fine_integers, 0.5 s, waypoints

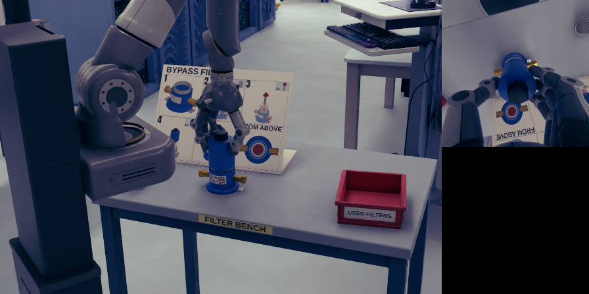R 442 204 133, -1 4 -100, -33 94 4, 64, tips 0 -41 175, 30 34 177, 0 46 178, -30 34 177. Base. Camera -388 -1175 768, 48 80 -37, 85 -53 -3
44152,20429,13285,5245,-30881,-583,6396,0,-4145,17519,3034,3420,17721,0,4581,17791,-3034,3411,17699,0,0,0

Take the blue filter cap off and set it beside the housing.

44155,20719,13610,16698,-26362,-400,4900,0,-960,16530,3034,2146,17403,0,2031,17301,-3034,2243,17382,-9,0,6
